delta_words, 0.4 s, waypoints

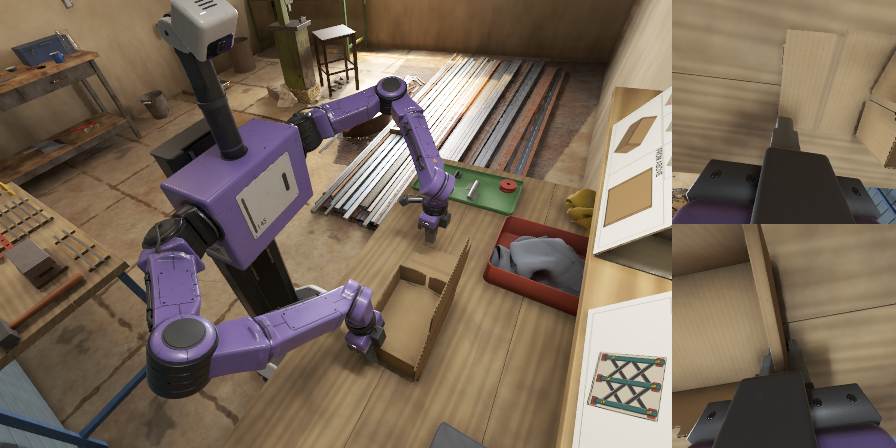R -6 797 325, 16 98 -14, -54 -3 -84, 15. L 199 756 652, 0 100 -1, -60 -1 -80, 0. Base. Camera 815, -9 71 70, 99 13 0

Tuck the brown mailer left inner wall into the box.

R down 11 near 1 tipnear 1 tipleft 1 close 1 L right 16 down 20 away 29 ccw 5 B500500500
